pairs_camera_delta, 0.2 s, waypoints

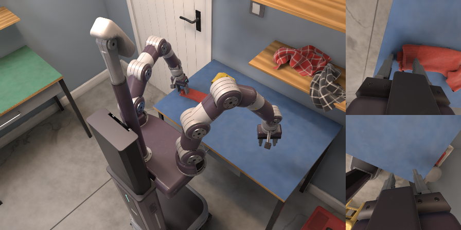R 428 124 1309, 18 55 81, 98 -3 -20, 50. L 64 -153 1815, 24 61 76, 82 29 -49, 54. Base. Camera 2066, -9 -64 -76

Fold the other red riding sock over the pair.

L: position x=+1 y=+1 z=+1 rotation rx=+0.2 ry=-0.4 rz=+0.3 grip=-8 | base forward=+0 left=+0 turn_left=+0.0
